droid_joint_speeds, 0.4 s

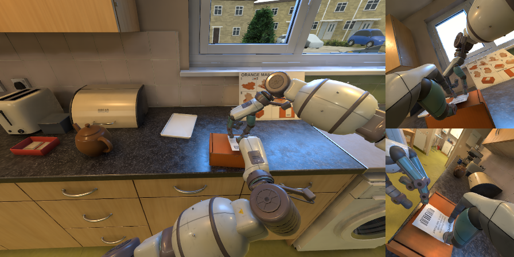R joints 106 50 -72 89 110 -73 -51, 762 -201 96, 1 1 -100, 8 100 1, 15, tips 21 33 153, 23 82 155, 9 54 93. L joints 62 2 -65 119 -47 -92 64, 640 -193 116, 77 -7 -64, -64 -17 -75, 16, tips 22 -32 153, 23 -83 154, 9 -54 93. Torso joints 427. Base. Head 0 34. Camera 225 0 489, 83 0 -56, 0 -100 0

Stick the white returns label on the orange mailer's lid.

[0.00, 0.00, 0.00, 0.00, 0.00, 0.00, 0.00, 0.84, 0.003, -0.002, 0.002, 0.000, 0.003, -0.001, 0.000, 0.000, 0.000, -0.02, 0.00, -0.01, 0.03, -0.02, -0.02, -0.02, 0.87, 0.000, 0.000, 0.000, 0.000, 0.000, 0.000, 0.000, 0.000, 0.000, 0.000, 0.000, 0.000, 0.000, 0.00, 0.00]
